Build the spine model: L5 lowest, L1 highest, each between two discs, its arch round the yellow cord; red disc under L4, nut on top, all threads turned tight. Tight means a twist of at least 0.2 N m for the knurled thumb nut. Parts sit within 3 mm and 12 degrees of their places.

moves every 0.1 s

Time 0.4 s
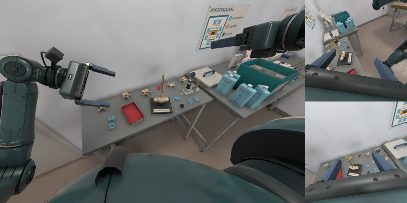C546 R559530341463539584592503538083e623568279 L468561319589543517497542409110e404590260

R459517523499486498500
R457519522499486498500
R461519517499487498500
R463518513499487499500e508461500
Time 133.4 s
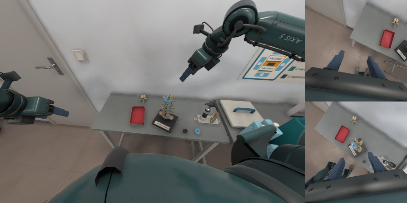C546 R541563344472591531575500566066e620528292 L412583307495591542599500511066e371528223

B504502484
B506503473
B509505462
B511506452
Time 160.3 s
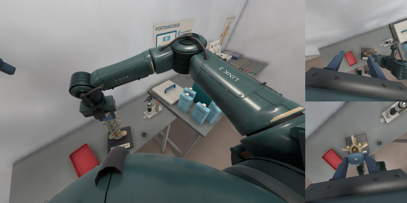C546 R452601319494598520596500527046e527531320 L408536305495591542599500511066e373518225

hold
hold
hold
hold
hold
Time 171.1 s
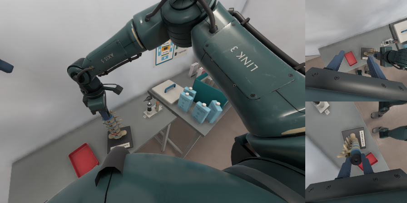C546 R452596320498600501531502405030e520509310 L408535305495591542599500511062e373517225

hold
hold
hold
hold
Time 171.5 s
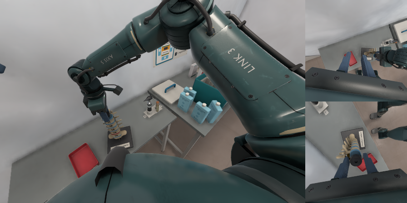C546 R453597319500600500531500405040e519510310 L408535305495591542599500511030e373517225

R500500500500496500500 L500502500
R500500500500478501500 L504512500500501500500
R500499500500458501500 L508525500501502500500
R500499500500449501500 L511538500501502500500
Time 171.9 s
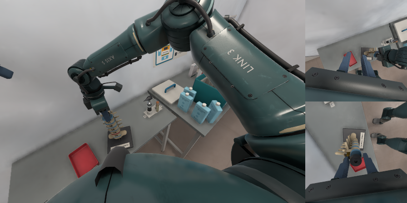C546 R453597319500600500561500420040e520512311 L410540305496590543600500510030e372519224

R500499501499447501500 L513546500501502500500
R500499500499447501500 L515549500501502500500
R500499500500447502500 L516550500500503500500e497511499
R501499501500447502500 L515550500500503500500
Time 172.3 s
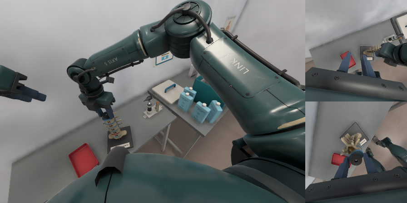C546 R453597319501600499598499478040e523517315 L415559305497590544600500507030e371526223

R500499500500446501500 L515549500501502500500
R500500500500446501500 L515550500501502500500
R500500501500447502500 L516550500501503500500
R500499501500447502500 L516550500501503500500
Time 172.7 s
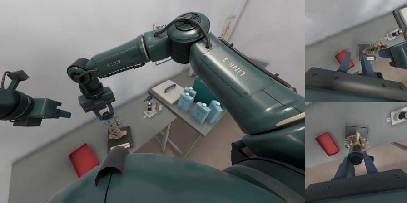C546 R453597319500600500577500563040e524521317 L423584304498589545600500503030e370532227

R500499500500447501500e501505502 L515549500501503500500e502511515
R500499500500447501500 L515549500e501511518
R500499500500446501500 L515550500500502500500e503516522
R500500500499447501500 L515549500500503500500e504519522
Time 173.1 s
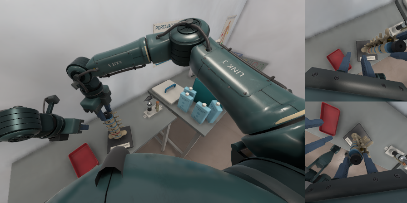C546 R453596319500600501508499600040e525524318 L430605304500589545600500499030e371537235

R500500500499447501500e501505502 L515549500501503500500e506521522
R500499501500447501500 L515549500501503500500
R500499500500447501500 L515550500501503500500
R500500500500446501500 L515550500501502500500
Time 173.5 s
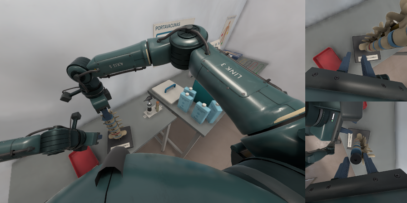C546 R453596319500600501434500575040e526527319 L436627304502589546600500495030e375548245

R500499500500446502500 L515548500501502500500
R500499500499447501500 L513544500501503500500
R500499500500448501500 L510538501
R499499500500447501500 L507530502
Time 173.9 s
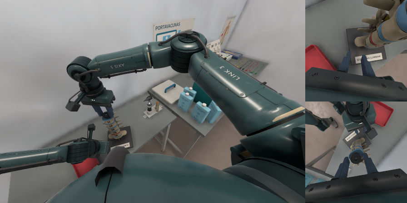C546 R453596319500600500400500505040e527530320 L442647304504588547600500492030e380561252

R500500500500446501500 L504521502
R500499500500446501500 L502517503
R501499500500446501500e502503501 L501516504500501500500
R500500500499447501500 L500516504
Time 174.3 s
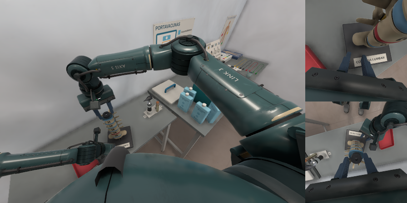C546 R453596319500600500428500431040e527532320 L444655305504588547600500491030e383566254

R500500500499451501500 L500514504
R500500500500469501500 L500509503
hold
R500500501500498500500
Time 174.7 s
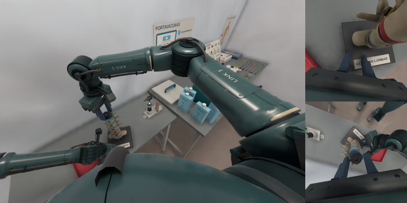C546 R453595319499600500467500406040e527533321 L444658306504588547600500491030e384568255

hold
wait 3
R499501501
R499501502
hold
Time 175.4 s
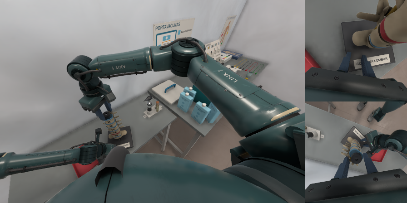C546 R453595319500600500468500405040e527533321 L444658306504588547600500491030e384567255

hold
hold
R500500500500500500482
hold
hold
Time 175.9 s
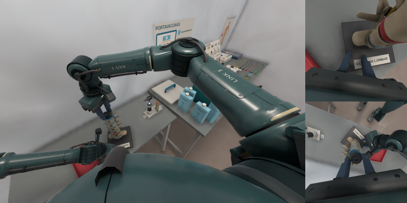C546 R453595319499600500468500405029e527533321 L444658306505588547600500491030e384567255

R501500501500504500500
R501501501500523499500
R500501501500542499493
R500501501500552499504e500493499 L499505502
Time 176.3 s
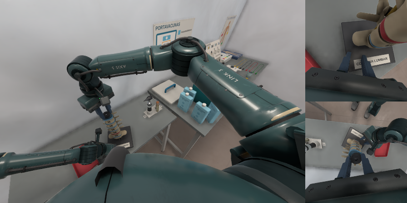C546 R453595319499600500439499421028e527533321 L444658306505588547600500491030e384567255

R501501501500554498500 L499506502
R501501501500554498500
R501501501500553497500
R501501501499553497500
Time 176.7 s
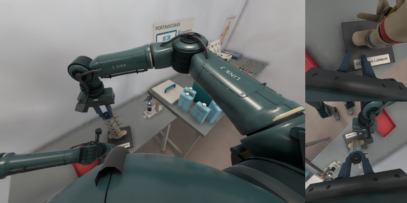C546 R452596319498600501401498490028e527530321 L444658306505588547600500491030e384567255

R501501501499554497500
R501501501499554496500
R501501501498554496500e494492496
R501501501498553497500
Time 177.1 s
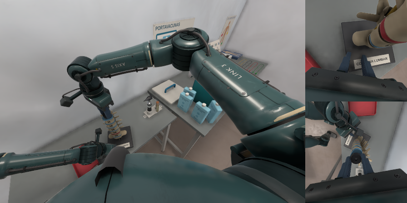C546 R452596319498600502418497557028e527527320 L444658306505588547600500491030e384567255

R501501501498553497500
R501501501498554497500
R501501501498554497500
R501502500498554498500
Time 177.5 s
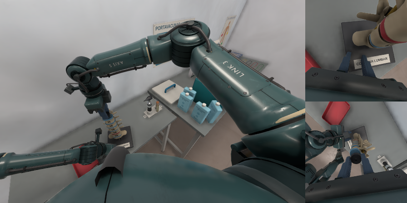C546 R452595319499600502493498600028e526524319 L444658306505588547600499491030e384568255

R501502500498554498500
R501502500498554498500
R501502500498554499500e497491496
R501502500498554499500
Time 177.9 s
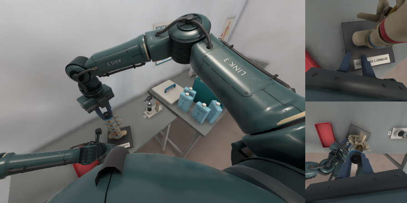C546 R452595320500600502560499580028e524521317 L444658306505588547600499491030e384567255

R501502500498554498500
R501502500499553498500
R501502499499554498500
R501502499499554498500
